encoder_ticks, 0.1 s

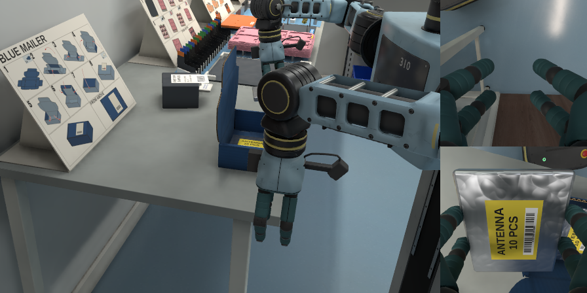R joints 97 108 -90 135 -77 102 126, 261 -370 119, -16 9 -98, 13 99 7, 92, tips 18 -54 131, 19 55 132, -19 54 131, -19 -54 132. L joints 130 65 -124 120 -74 85 120, 403 258 142, 0 -1 -100, 34 94 -1, 36, tips 19 26 131, 19 -26 131, -19 -27 131, -19 26 131. Torso joints 618. Base. Camera 578 838 592, -13 -87 -47, -99 12 4
3152,3273,1030,3587,1171,3209,3485,92,18,-54,131,19,55,132,-19,54,131,-19,-54,132,3524,2787,641,3417,1202,3012,3413,36,19,26,131,19,-26,131,-19,-27,131,-19,26,131,618,0,0,2048

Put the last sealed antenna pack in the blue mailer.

3130,3067,1038,3575,1198,3183,3800,78,18,-40,132,19,34,133,-19,32,133,-19,-34,133,3524,2788,641,3418,1201,3012,3413,36,19,25,130,19,-26,131,-19,-27,131,-19,26,131,618,0,0,2048
